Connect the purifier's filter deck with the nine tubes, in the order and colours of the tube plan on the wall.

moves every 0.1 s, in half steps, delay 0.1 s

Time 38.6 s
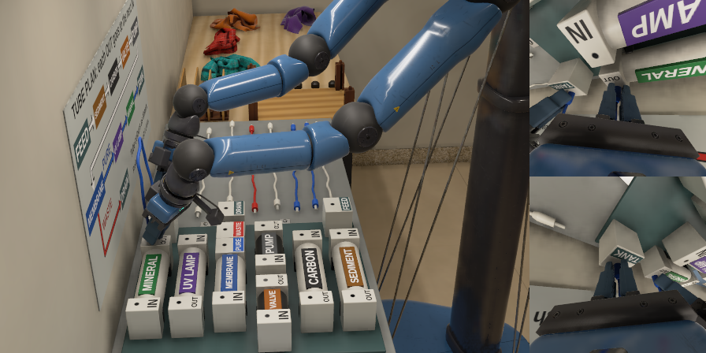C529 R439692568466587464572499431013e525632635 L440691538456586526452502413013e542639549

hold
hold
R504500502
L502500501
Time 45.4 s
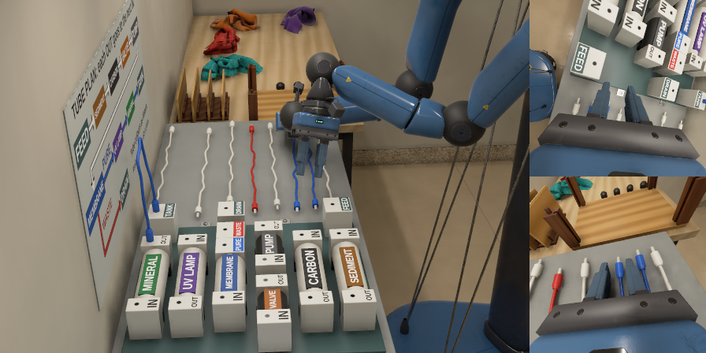C529 R517709706501550586600500499029e594667668 L521682580484587453404476487029e603655585

hold
R500500500500500500471
hold
hold
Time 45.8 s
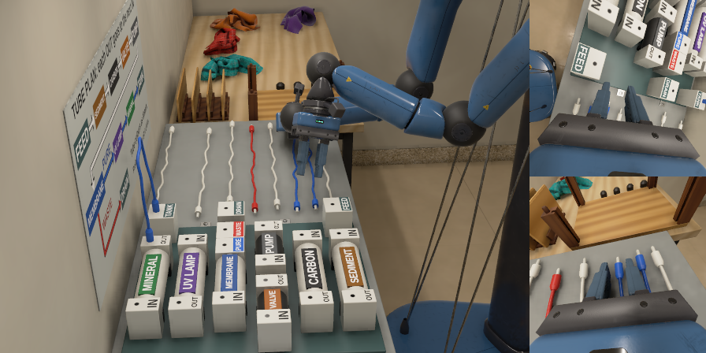C529 R517709706501550586600500499029e594667668 L521682580484587453404476487029e603655585

hold
hold
hold
R500498500
R500492500
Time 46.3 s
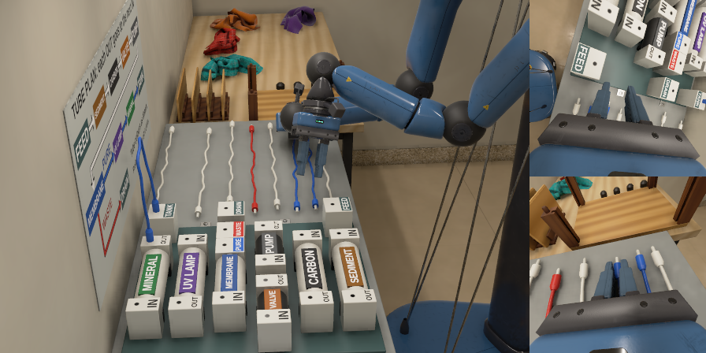C529 R517709706501550586600500499013e594667668 L521682580484587453404476487029e603655585

R500486500
R501478498497502505500
R501472498491504509500
R501476498485506514500
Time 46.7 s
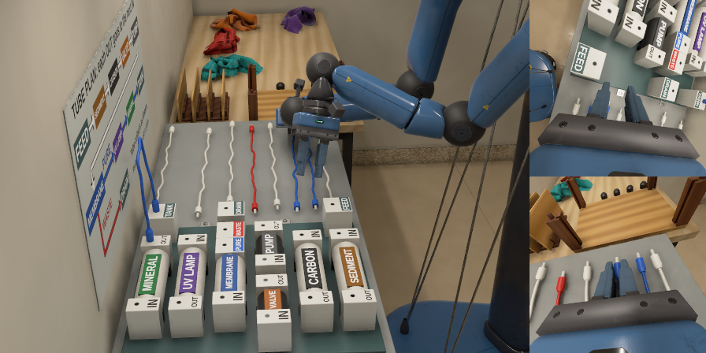C529 R517705706501552585600502498013e595667669 L521682580484587453404476487029e603655585

R501482496480508520500
R501484496478510521500
R501486496477510523500
R503486495475510524500
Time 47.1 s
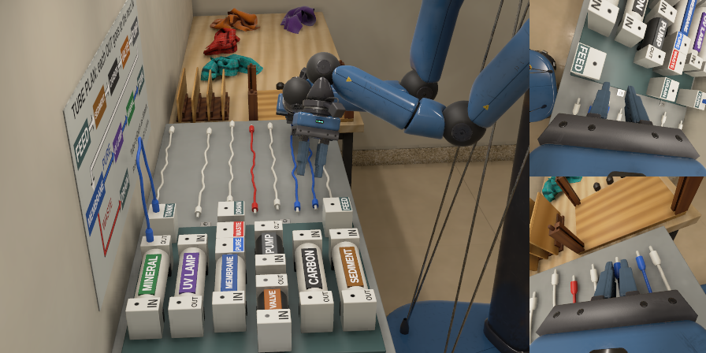C529 R517701705496566575598518489013e599668670 L521682580484587453404476487029e603655585

R503486495475510524500
R501486496477510523500
R501488496477510523500
R501486496475508524500
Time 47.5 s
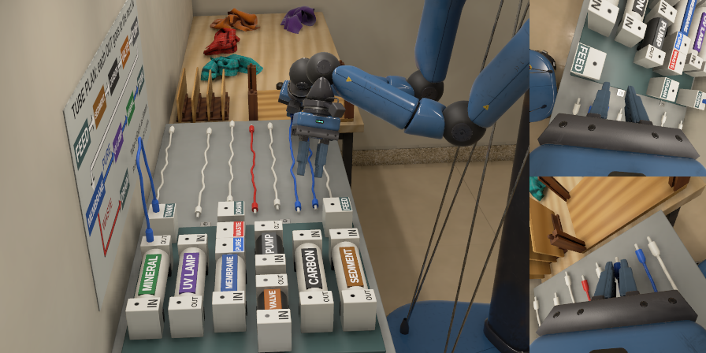C529 R518698704489578562592532476013e603668671 L521682580484587453404476487029e603655585

R501486496475508524500
R502488494477510523500
R502486494477510523500
R502486494475510521500
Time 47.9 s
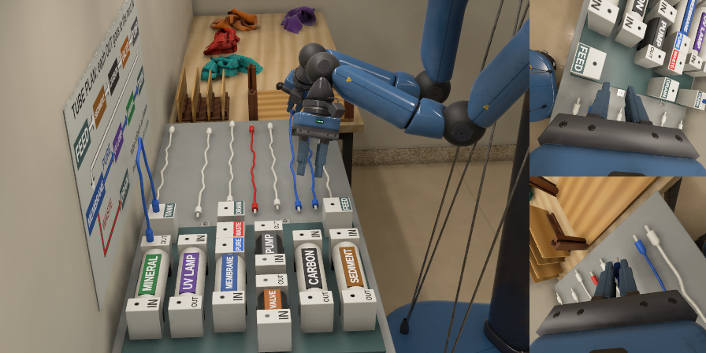C529 R518696703479584549584542465013e606668671 L521682580484587453404476487029e603655585

R502488494475508521500
R501488488473506517500 L499502504
R500488483471506513500 L499506512
R499488477468504507500 L498512520
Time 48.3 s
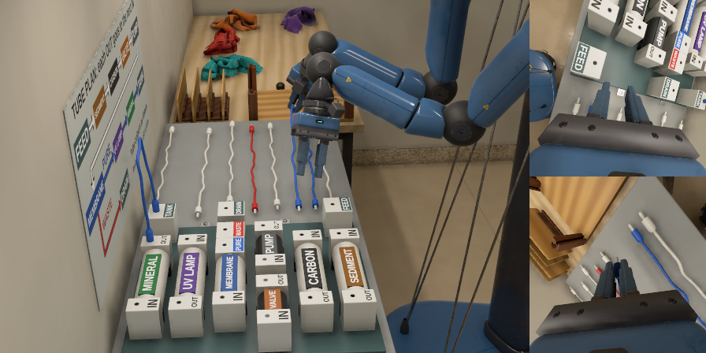C529 R518692700468590530574544449013e611669671 L521683581484587453404476487029e603655585

R499490470466502503500 L496516529
R499490467464502502500 L496518534
R500490468463500500500 L494520535
R500490468463500500500 L496520537
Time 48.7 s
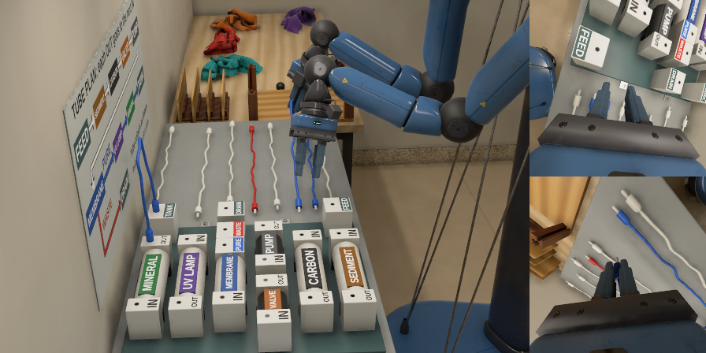C529 R518690693466594505573530438013e608669672 L520687588484587452404476487029e602654588

R500490468466500500500 L497520535
R500488468466500500500 L497520535501500498500
R499488467464500502500 L496520534
R499490470467500501500 L496520534500500500500
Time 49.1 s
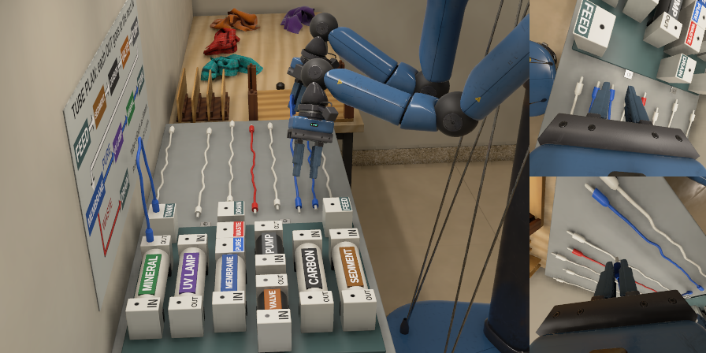C529 R518688686466592480573512432013e606668673 L519691596485587453404477487029e600652592

R500492473470500501500 L495518531
R500492480477502501500 L497512522
R500494486486500500500 L500508514
R500498493493500500500 L500502507500500500500
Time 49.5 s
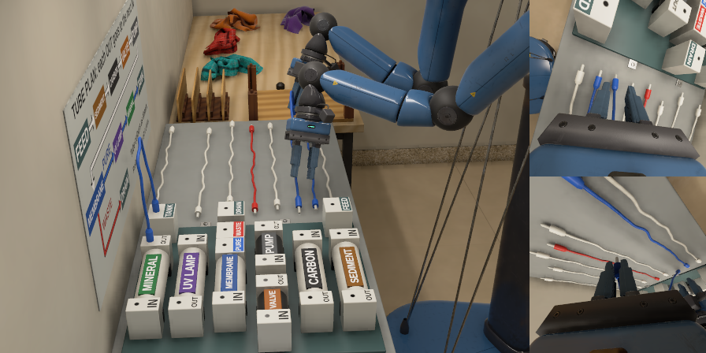C529 R518686682465587466572501431013e605668673 L518694601485587452404476487029e599650594

hold
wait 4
R502498501
hold
hold
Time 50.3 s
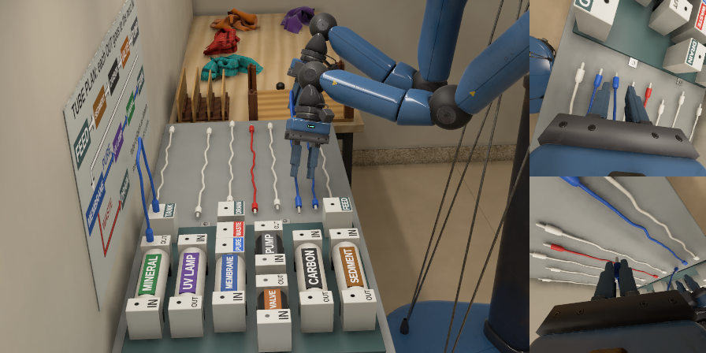C529 R518686681465587464572500431013e605668673 L518695601485587452404476487029e599650595

hold
L499510494498496499500
L495524489496492499500
R500500500 L493536483496492499500
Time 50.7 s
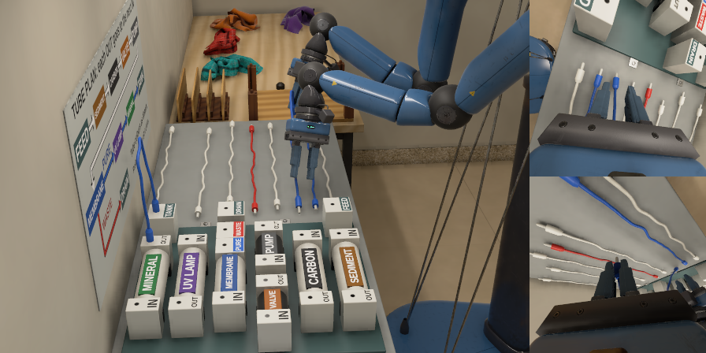C529 R518686681465587464572500431013e605668673 L518696601486586452404477486029e598649595

L494544481497494500500
L494540484
L497530488
L499518492
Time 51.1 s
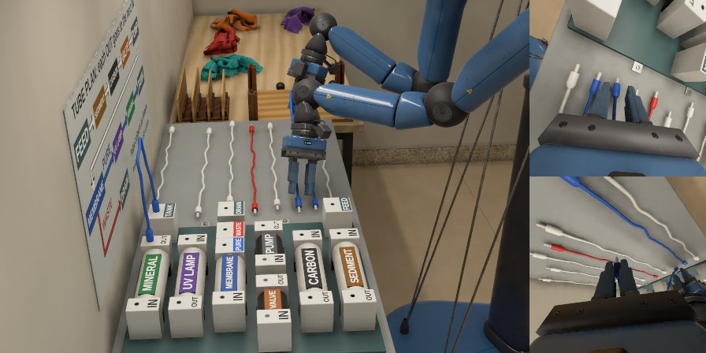C529 R518686681465587464572500431013e605668673 L517705597489585449404477482029e596648594

L501512496
L501506498
hold
L500498500500500500471
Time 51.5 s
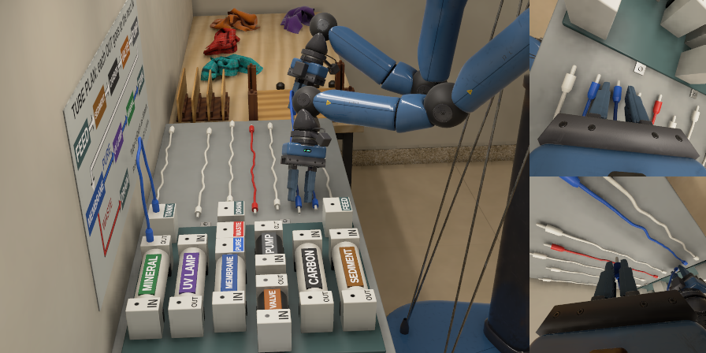C529 R518686681465587464572500431013e605668673 L517708596488585449404476482029e596648594

hold
hold
L500500500
hold
hold
